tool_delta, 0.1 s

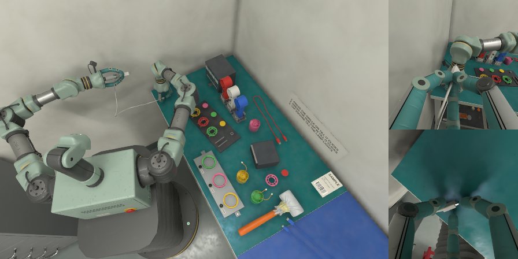R -286 1094 812, -11 99 -4, 73 5 -68, 27, tips 0 -22 147, 18 11 146, -19 11 147. L -437 809 751, 82 29 50, 56 -60 -57, 2, tips 0 6 146, 7 -5 147, -10 -7 146. Base. Camera 1116, -7 88 46, 100 8 0

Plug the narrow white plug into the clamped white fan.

R500500502500500500501t500500500i500500500m500500500 L500500500500500500498t500494497i492505495m506504497 B500500500
